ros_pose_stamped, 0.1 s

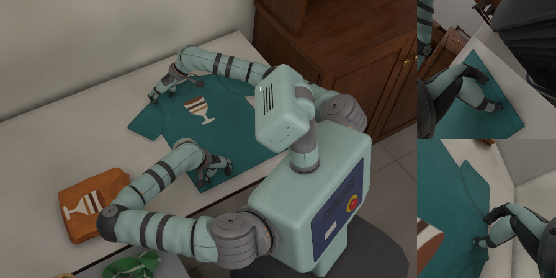R 707 -140 14, 20 -7 -98, 38 92 1, 43, tips 13 14 105, 17 68 106, 4 70 105. L 356 -15 14, 0 0 -100, 34 94 0, 55, tips 13 -6 105, 18 -73 105, 4 -73 105. Base. Camera -154 646 1331, 38 -46 -80, -76 -65 1
right_pose: {position: {x: 0.7073, y: -0.1402, z: 0.0145}, orientation: {x: 0.195, y: 0.975, z: -0.015, w: 0.105}}
right_gripper: {position: 0.0429}
right_thumb: {thumb_x: 0.0129, thumb_y: 0.0135, thumb_z: 0.1048}
right_index: {index_x: 0.0175, index_y: 0.0681, index_z: 0.1057}
right_middle: {middle_x: 0.0037, middle_y: 0.0699, middle_z: 0.1052}
left_pose: {position: {x: 0.3557, y: -0.0148, z: 0.0136}, orientation: {x: -0.170, y: -0.985, z: 0.001, w: 0.001}}
left_gripper: {position: 0.0547}
left_thumb: {thumb_x: 0.0128, thumb_y: -0.0058, thumb_z: 0.1047}
left_index: {index_x: 0.0176, index_y: -0.0731, index_z: 0.1051}
left_middle: {middle_x: 0.0035, middle_y: -0.0731, middle_z: 0.1051}
base: {forward: 0.0000, left: 0.0000, turn_left: 0.000}

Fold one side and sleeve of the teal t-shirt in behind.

right_pose: {position: {x: 0.7074, y: -0.1403, z: 0.0141}, orientation: {x: 0.196, y: 0.975, z: -0.016, w: 0.106}}
right_gripper: {position: 0.0305}
right_thumb: {thumb_x: 0.0137, thumb_y: 0.0207, thumb_z: 0.1038}
right_index: {index_x: 0.0175, index_y: 0.0621, index_z: 0.1047}
right_middle: {middle_x: 0.0037, middle_y: 0.0639, middle_z: 0.1042}
left_pose: {position: {x: 0.3558, y: -0.0148, z: 0.0130}, orientation: {x: -0.171, y: -0.985, z: 0.000, w: 0.001}}
left_gripper: {position: 0.0551}
left_thumb: {thumb_x: 0.0121, thumb_y: -0.0060, thumb_z: 0.1046}
left_index: {index_x: 0.0176, index_y: -0.0735, index_z: 0.1051}
left_middle: {middle_x: 0.0036, middle_y: -0.0736, middle_z: 0.1053}
base: {forward: -0.0001, left: 0.0000, turn_left: 0.000}
